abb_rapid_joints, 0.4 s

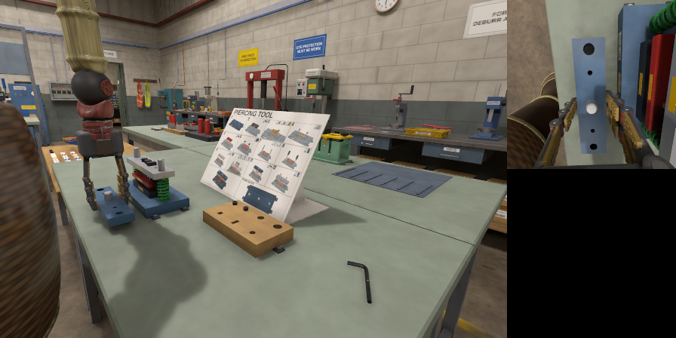R joints -21 15 56 105 0 4 127, 370 133 919, 1 0 -100, 96 -27 1, 55. Torso joints 428. Base. Camera 57 -518 1178, 81 53 -26, 55 -83 2
MoveAbsJ [-21.3,15.4,55.7,104.6,-0.1,3.7,127.2], vmax, fine, tool0;
g_MoveTo 55.4;
Set_torso [427.8];
Set_base [0.0,0.0,0.0];

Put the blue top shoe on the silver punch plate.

MoveAbsJ [-20.2,6.5,49.3,109.7,0.0,13.9,126.0], vmax, fine, tool0;
g_MoveTo 44.4;
